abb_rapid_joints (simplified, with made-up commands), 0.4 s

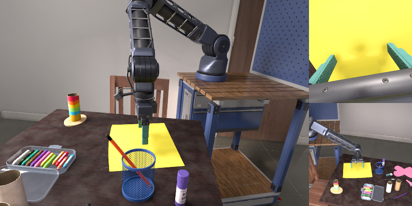R joints -12 63 53 95 -59 55 -91, 666 482 43, -1 0 -100, -2 -100 0, 110. Camera 760 1106 390, -19 -92 -35, -98 19 4
MoveAbsJ [-12.4,62.8,52.9,94.5,-59.4,55.2,-90.9], v10, fine, tool0;
g_MoveTo 110.0;

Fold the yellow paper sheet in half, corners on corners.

MoveAbsJ [-12.9,63.9,51.7,94.5,-60.4,53.9,-90.3], v60, fine, tool0;
